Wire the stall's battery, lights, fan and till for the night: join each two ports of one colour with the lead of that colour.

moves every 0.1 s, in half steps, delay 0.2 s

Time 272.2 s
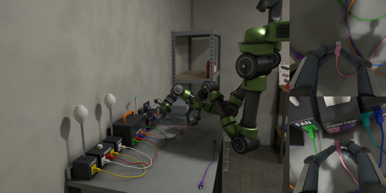C512 R516617622461589525547496588009t500488644i512513647m488515646e626599619 L563610588470594482450500586009t500513644i512487645m488487645e620618529

R480502509482498453500t500524488i500473486m500477490
R480502509484498461500
R480502509489500473500t500528484i500471483m500474487
R484502507t500532481i500468481m500472485
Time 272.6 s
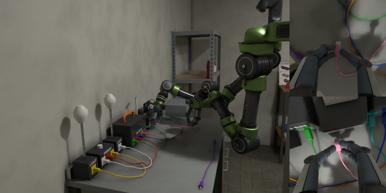C512 R513618623485598516545493589009t500487644i512512647m488515646e613587623 L563610588470594482450500586009t500513644i512487645m488487645e620618529

R486500507
R488498505500500500500
R490498505t500529483i500470483m500474486
R492498504t500525487i500474486m500478489
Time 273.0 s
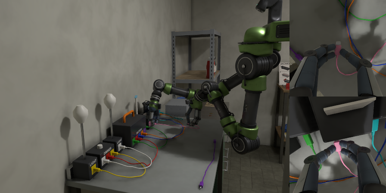C512 R510619624497599511544491589009t500487645i512512647m488515646e605576625 L563610588470594482450500586009t500513644i512487645m488487645e620618529

R492498504
Rt500527486i500473485m500476489
R494498504t500530483i500470483m500473487
Rt500533479i500467480m500471484
